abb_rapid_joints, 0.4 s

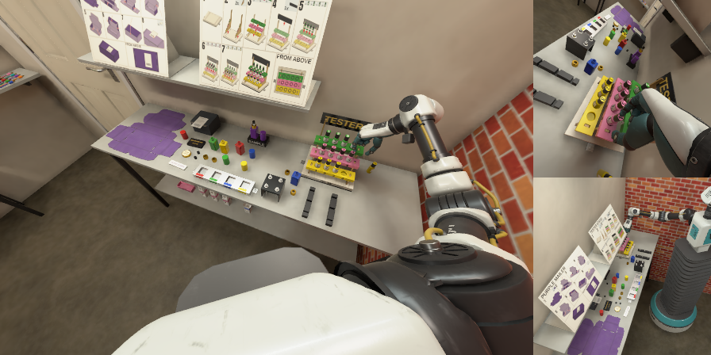R joints 22 56 79 81 -85 -55, 450 -513 183, -2 -5 -100, 68 73 -5, 18, tips 15 24 124, 15 70 125, 7 44 74, -10 40 66, -21 39 59. Torso joints 439. Base. Head -14 55. Camera 61 -24 711, 55 -14 -82, -24 -97 0
MoveAbsJ [21.8,56.2,78.6,80.6,-84.6,-54.5], vmax, fine, tool0;
g_MoveTo 18.2;
Set_thumb [14.6,23.7,124.4];
Set_index [14.8,70.0,125.5];
Set_middle [6.6,43.7,73.8];
Set_ring [-9.6,40.0,65.6];
Set_little [-21.0,38.9,59.3];
Set_torso [439.4];
Set_base [0.0,0.0,0.0];
Set_head [-14.0,55.1];

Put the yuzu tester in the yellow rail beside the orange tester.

MoveAbsJ [15.4,59.9,74.5,73.8,-68.8,-31.8], vmax, fine, tool0;
g_MoveTo 18.0;
Set_thumb [14.6,23.8,124.4];
Set_index [14.5,70.2,125.7];
Set_middle [6.5,43.8,74.1];
Set_ring [-9.7,39.9,65.7];
Set_little [-20.7,38.8,59.2];
